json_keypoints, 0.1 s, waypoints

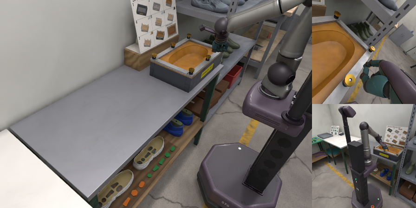R 406 -38 969, 0 -1 -100, 16 -99 1, 0, tips 33 78 95, 29 110 121, 5 40 64, -10 38 58, -22 38 54. Base. Camera 57 1066 1509, 42 -64 -64, -81 -59 7
{"arm": {"points": [405.2, -36.7, 1088.7, 404.1, -27.7, 968.7, 407.3, -47.5, 968.8], "thumb": [33.0, 78.1, 94.7], "index": [28.6, 110.1, 121.5], "middle": [5.4, 40.1, 64.2], "ring": [-9.6, 37.8, 58.4], "little": [-22.2, 37.8, 54.4]}, "base": [0.0, 0.0, 0.000]}

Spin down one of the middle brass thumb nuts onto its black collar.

{"arm": {"points": [383.9, 8.7, 1078.7, 382.1, 18.4, 958.7, 386.5, -1.1, 958.8], "thumb": [33.1, 78.2, 94.8], "index": [28.7, 110.7, 121.0], "middle": [5.4, 39.7, 64.4], "ring": [-9.7, 37.8, 59.1], "little": [-22.0, 37.8, 54.3]}, "base": [-0.1, 0.1, 0.000]}
